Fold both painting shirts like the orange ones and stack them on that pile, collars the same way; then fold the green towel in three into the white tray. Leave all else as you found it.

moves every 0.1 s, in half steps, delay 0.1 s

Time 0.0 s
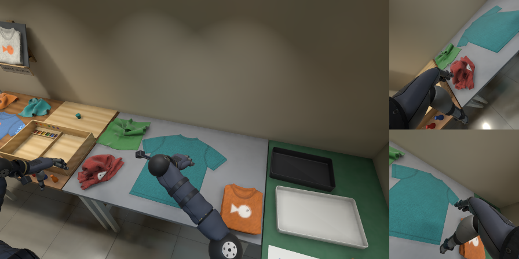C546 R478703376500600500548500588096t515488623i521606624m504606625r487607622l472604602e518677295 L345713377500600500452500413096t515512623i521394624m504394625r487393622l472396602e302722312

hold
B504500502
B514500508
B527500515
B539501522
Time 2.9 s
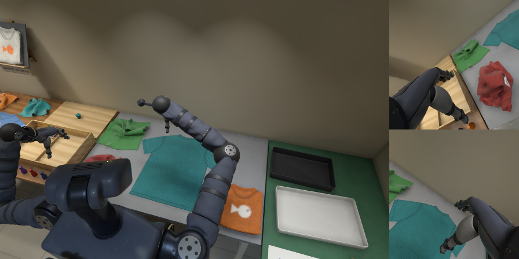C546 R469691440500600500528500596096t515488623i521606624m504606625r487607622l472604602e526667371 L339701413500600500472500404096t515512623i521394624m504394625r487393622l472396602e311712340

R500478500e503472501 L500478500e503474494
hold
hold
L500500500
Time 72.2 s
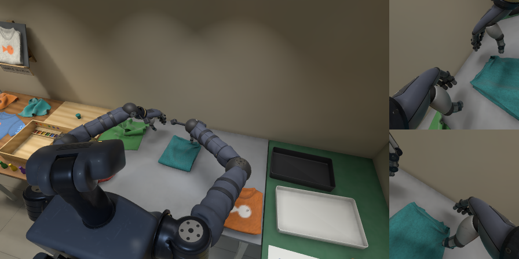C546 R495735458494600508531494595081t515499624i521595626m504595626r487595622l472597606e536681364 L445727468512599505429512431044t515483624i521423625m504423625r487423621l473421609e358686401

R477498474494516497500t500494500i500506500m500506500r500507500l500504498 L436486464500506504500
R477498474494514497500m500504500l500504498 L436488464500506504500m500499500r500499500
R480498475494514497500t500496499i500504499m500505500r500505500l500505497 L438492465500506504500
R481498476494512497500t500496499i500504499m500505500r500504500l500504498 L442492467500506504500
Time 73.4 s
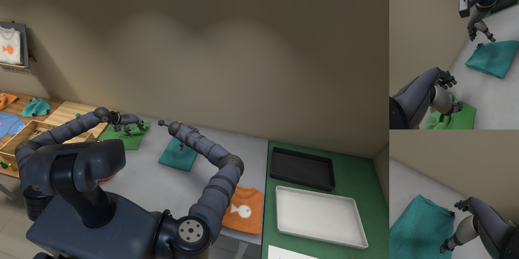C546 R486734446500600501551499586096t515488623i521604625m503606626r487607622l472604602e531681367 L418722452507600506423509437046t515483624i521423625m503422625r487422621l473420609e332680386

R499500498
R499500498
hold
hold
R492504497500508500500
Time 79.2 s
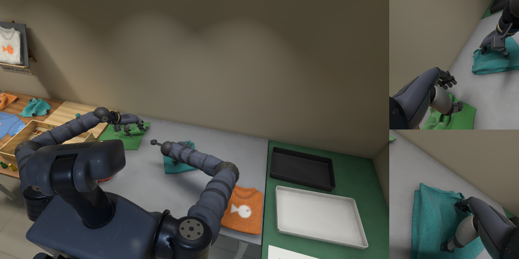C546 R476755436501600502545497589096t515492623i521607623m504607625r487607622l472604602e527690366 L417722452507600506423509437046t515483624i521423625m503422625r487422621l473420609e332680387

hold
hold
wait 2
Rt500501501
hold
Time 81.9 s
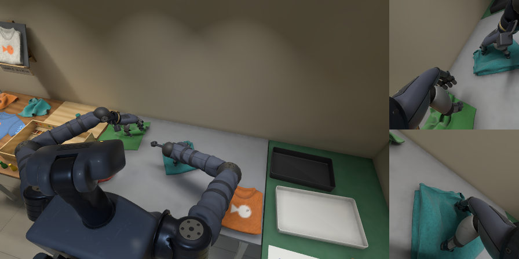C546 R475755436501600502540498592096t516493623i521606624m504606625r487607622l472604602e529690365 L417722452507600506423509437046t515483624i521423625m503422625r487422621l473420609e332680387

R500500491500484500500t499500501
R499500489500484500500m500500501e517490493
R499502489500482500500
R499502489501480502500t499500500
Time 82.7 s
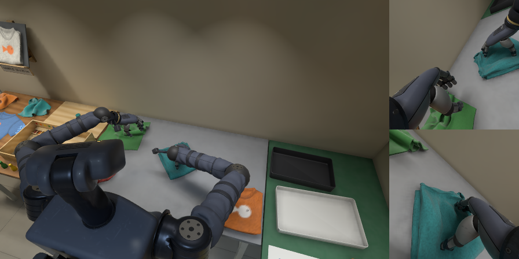C546 R475755431500600503514497599096t516493624i521606624m504607626r487607622l472604602e537688361 L418722452507600506423509437046t515483624i521423625m503422625r487422621l473420609e332680386

R497502486498476501500
R500502487500476500500
R499502485500474500500e519486492
R499502485500472500500
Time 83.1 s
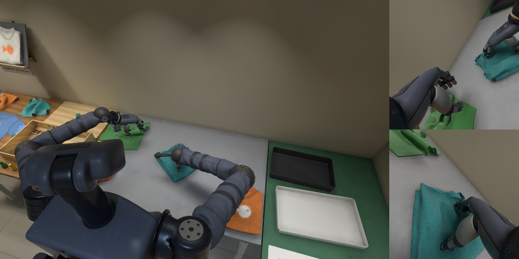C546 R474755428500600502496498600096t516493624i521606624m504606626r487607622l472604602e541687359 L417722452507600506423509437046t515483624i521423625m503422625r487422621l473420609e332680386

R497502486500472500500
R499502485500472500500
R499502485500470500500
R499502485500470500500m500499499
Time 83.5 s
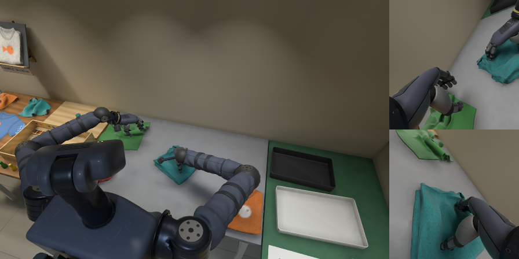C546 R474755425500600503475497597096t516493624i521606624m504606626r487607622l472604602e545684357 L417722452507600506423509437046t515483624i521423625m503422625r487422621l473420609e332680387

R499502485500470500500
R497502486498468501500
R497502486498468501500e509472500
R500502487500468500500e505468504
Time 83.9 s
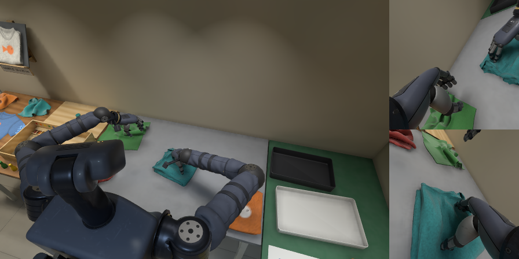C546 R473755422499600502453498588096t516493624i521606624m504606624r487607622l472604602e547680356 L417722452507600506423509437046t515483624i521423625m503422625r487422621l473420609e332680387

R500502487500468500500m501500501
R500502487500466500500
R499502485500466500500
R498502488498468501500
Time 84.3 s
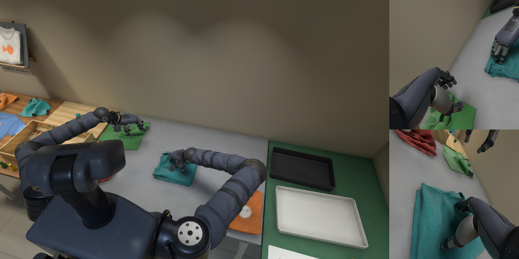C546 R473755419499600502433498574096t516493624i521606624m504606625r487607622l472604602e548673357 L417722452507600506423509437046t515483624i521423625m503422625r487422621l473420609e332680387

R498502488498468501500
R499502489500468500500
R498502488500466500500
R498502488500466500500e502526495
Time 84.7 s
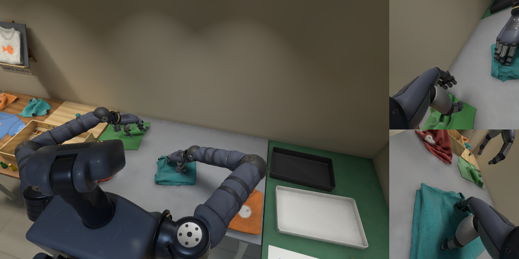C546 R472755416499600502417498556096t516493624i521606624m504606625r487607622l472604602e548670358 L417722452507600506423509437046t515483624i521423625m503422625r487422621l473420609e332680387

R498502488498468501500e500526496
R498502488498468501500m499500500
R498502488500468500500
R499502489500468500500
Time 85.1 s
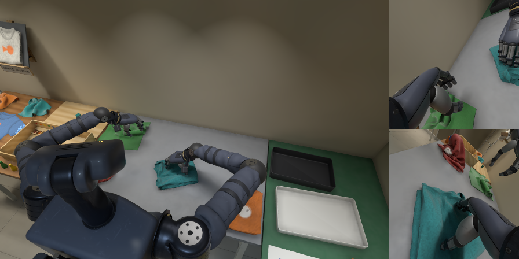C546 R472755414498600501406498534096t516493624i521606624m504606625r487607622l472604602e548675357 L417722452507600506423509437046t515483624i521423625m503422625r487422621l473420609e332680387

R499502489498468501500
R499502489498470501500m501500500
R499502489500470500500
R497502490500470500500
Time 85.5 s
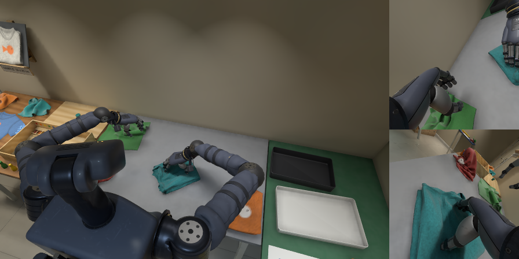C546 R472755412497600501401497511096t516492624i521606624m503606625r487607622l472604602e547680357 L417722452507600506423509437046t515483624i521423625m503422625r487422621l473420609e332680387

R498502492500472500500e484504513
R498502492499472498500
R500502491499474498500m501501500
R498502492498474501500
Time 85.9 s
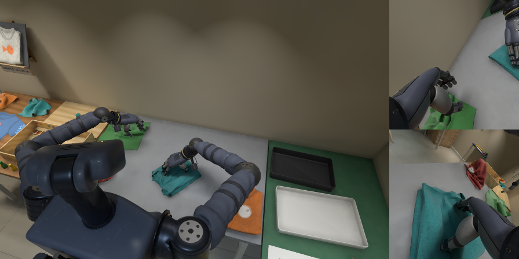C546 R471755410498600501401498489096t516492624i521606624m504606625r487607622l472604602e544681359 L417722452507600506423509437046t515483624i521423625m503422625r487422621l473420609e332680387

R499502494498476501500
R499502494499476498500
R498502492499476498500
R499502494500478500500
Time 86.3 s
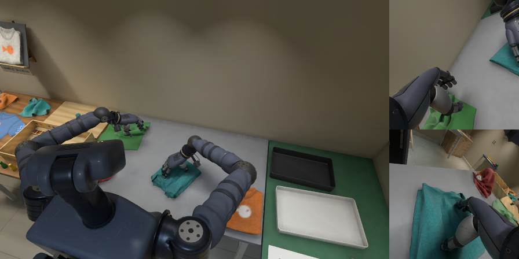C546 R471755408498600500404498471096t516492624i521606624m504607625r487607622l472604602e541682361 L418722452507600506423509437046t515483624i521423625m503422625r487422621l473420609e332680387

R499502494500480500500
R499502494497482499500
R498502496497482499500m500500501
R498502496500482500500
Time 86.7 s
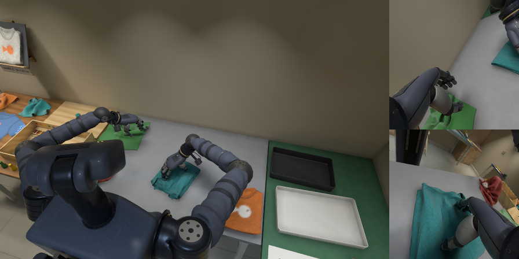C546 R471755407498600499410498457096t516492624i521606624m504607625r487607622l472604602e538683362 L418722452507600506423509437046t515483624i521423625m503422625r487422621l473420609e332680387

R498500496500484500500
R500500496500488500500
Rm500500499
hold
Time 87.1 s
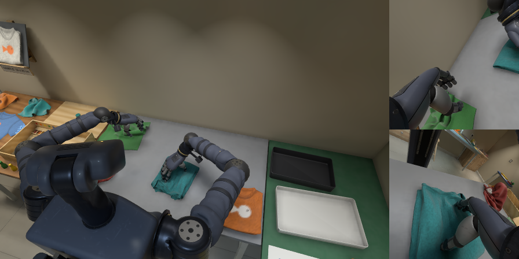C546 R471755406498600499415498447096t516492624i521606624m504606626r487607622l472604602e536683364 L417722452507600506423509437046t515483624i521423625m503422625r487422621l473420609e332680387

hold
R500502500
hold
hold
Rt499500500
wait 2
R500496500e501490502 L502502499
R500490500499502498500t499501500
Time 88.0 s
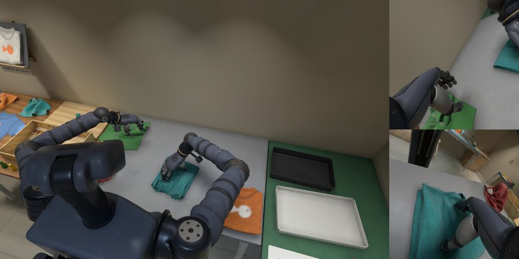C546 R471755406498600499415498447096t516491623i521606624m504606625r487607622l472604602e536684364 L417722452507600506423509437046t515483624i521423625m503422625r487422621l473420609e332680387

R502486499 L504502498
R504484498500502500500t500498500 L504502500
R503482501502504499500t500496500 L506502499
R503482501502504499500 L505502497
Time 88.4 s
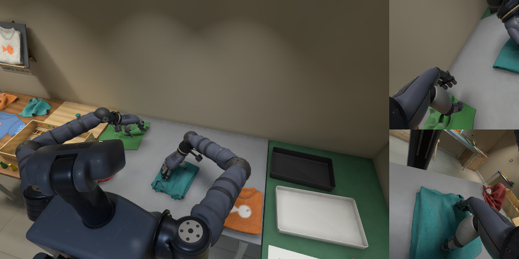C546 R471752406498600499414498448096t515491623i521606624m504606625r487607622l472604602e537681364 L418722452507600506423509437046t515483624i521423625m503422625r487422621l473420609e332680387

R504482500500504500500t500498500 L505502497
R504482500500506500500 L505502497
R503484501 L507504496
R503486501501506497500t501500500i500499500m500499500 L509504495
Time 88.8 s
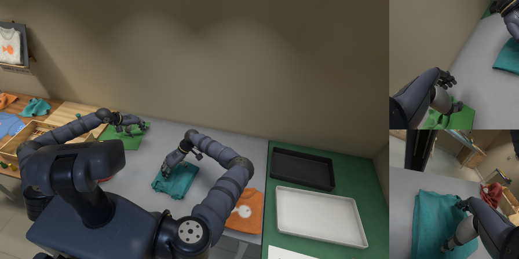C546 R472748406499600500412499452096t515488623i521606624m504606625r487607622l472604602e539679363 L420723452507600506423509437046t515483624i521423625m503422625r487422621l473420609e333680387

R505488502499510498500 L510504497
R507490501500516500500t500502501i500498501m500497500r500497500l500499501 L510504497
R507490501498522501500 L509506495
R508490503497526499500t500503501i500497501m500497500r500496500l500498501e520486487 L511506494
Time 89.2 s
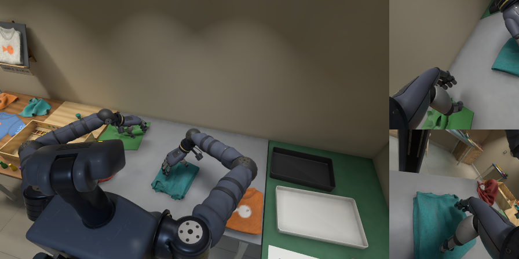C546 R473745407500600500408500460096t515489623i521604625m504604625r487605622l472603603e541677362 L422724451507600506423509437046t515483624i521423625m503422625r487422621l473420609e334681388

R510492502497528499500t500503501m500498500e520486487 L511506494
R513492502497530499500t500504500i500497500m500497500r500497500e523490483 L511506494
R513492502497530499500t500505502i500497501l500498501e521492484 L513506495
R514492504497530499500t500503500i500497500m500496500r500498500l500501500e524488481 L515506494
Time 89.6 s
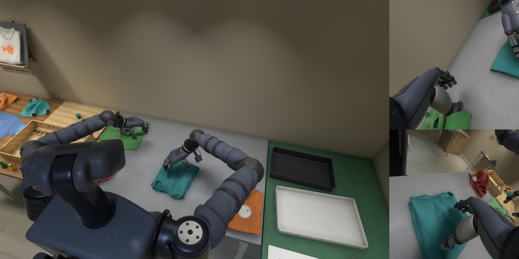C546 R476743407500600498402500481092t515493624i521600625m504601625r487601622l472602604e546675358 L424725450507600506423509437046t515483624i521423625m503422625r487422621l473420609e335682388

R516494505497532499500t500504501m500498500r500498500l500497502e524484481 L515508494
R517494507497532499500t500510502i500495501m500497501r500496500l500496502 L514508493
R517492507497532499500t500501500i500499500m500499501l500498501 L514508493
R517492507497534499500t500503500i500498500m500498500r500496500l500496502 L515508494
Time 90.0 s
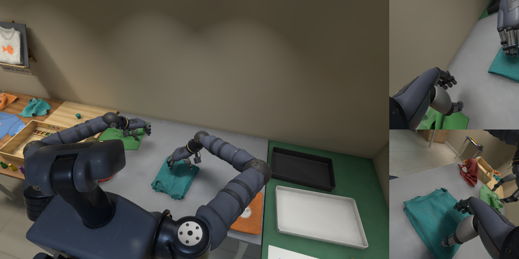C546 R479742409500600495400501506081t515501626i521596626m504598626r487598622l472598606e551672355 L427727449507600506423509437046t515483624i521423625m503422625r487422621l473420609e336683389

R519494506499534498500t499495498i500501499m500498499l500501500 L515508494
R517494507499534498500t499499498i500498499m500496499r500496500l500498501 L517508493
R518494509497534499500t500501499i500497499m500495500l500496502 L517508493498498501500e511500508
R517496507497534499500t500504500i500496500m500494501r500496500 L517510493e512496510
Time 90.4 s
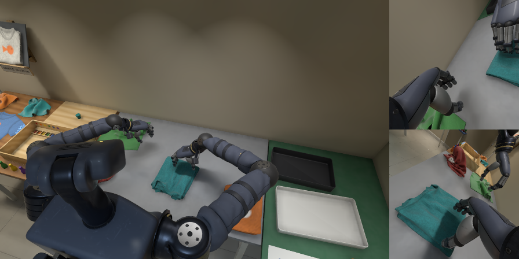C546 R483740410500600494405502532081t515499624i521594625m504595625r487593622l472596606e555669351 L431729447507600505423509437046t515483624i521423625m503422625r487422621l473420609e338685390

R517498507497534499500i500499500m500499500r500497500l500496502 L519510492496498502500e514504509
R515498508497534499500t500508501i500496501m500499500r500496500l501496502 L520510491494498501500
R514496509497536499500t500503500i500496500m500497500l501498501e504470498 L520510491496496500500
R513498507497536499500t500503500i500495500m500495500r500496500l500497501e500464500 L520512491496496500500
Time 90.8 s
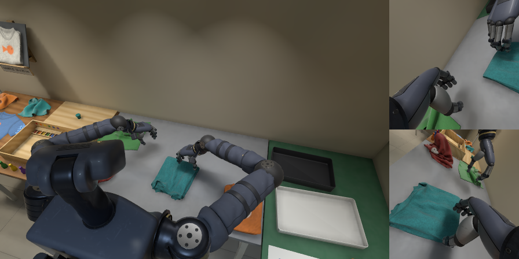C546 R487740412498600492417503556071t515505625i521590626m504591625r487589622l473590609e557665349 L435731446506600502424506435046t515483624i521423625m503422625r487422621l473420609e342685392

R511498508497534499500t500502500m500495500 L520512491496496500500
R508498507497530499500t500503500i500496500m500496500r500497500l500497500 L520512491496496500500
R508500507498528501500t500503500 L524512490494498501500
R508502507498528501500t500503500r500498500l500499499 L524514490494496501500
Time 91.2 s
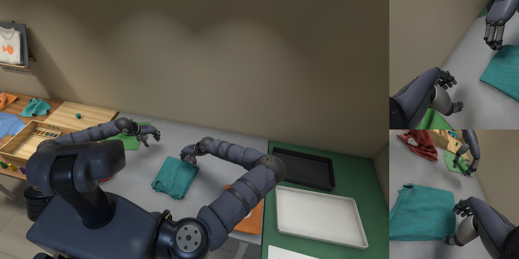C546 R489739414497599490433505574062t515508625i521585625m504585625r487585622l473586610e557658349 L440734444506600499426503433046t515483624i521423625m503422625r487422621l473420609e345687394

R508504507498526501500t500510500i500495500m500496500l499501499 L524512490496496500500
R507504505498524501500t500500499i500499500m500499500r500498500l499501498 L522512491496496500500
R507504505498524501500t500505500i500496500m500497500l499502498 L524512490496498500500
R507506505498526501500t500498500i501500500m500499500r500498500l499502499 L524514490496498500500
